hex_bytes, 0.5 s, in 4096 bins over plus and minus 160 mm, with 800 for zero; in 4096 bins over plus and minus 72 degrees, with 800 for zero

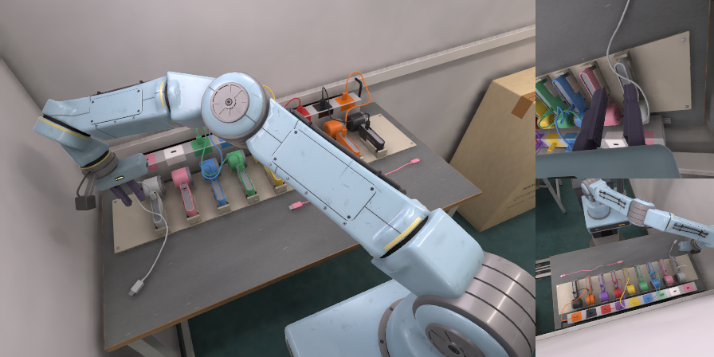R -342 493 413, 21 97 -11, -95 17 -26, 21. Base. Camera 640, -6 73 68, 100 8 0

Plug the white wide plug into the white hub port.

9EE89A8497A0B15948AB7800800800
